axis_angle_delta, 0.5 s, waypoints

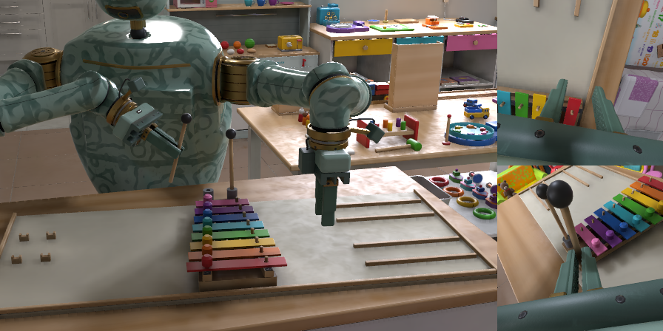R 355 144 1002, 14 85 -51, 99 -16 0, 7. L 588 461 989, 0 0 -100, 96 29 0, 35. Base. Camera 1628 495 1456, -93 -14 -35, -16 99 0

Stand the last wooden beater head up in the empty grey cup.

right position: -4.3 3.8 0.2; rotation: 0.77 -0.06 0.63 19.5; gripper: 0.0
left position: 0.0 -0.1 0.0; rotation: 0.62 0.26 -0.74 0.5
base: 0.0 0.0 0.0
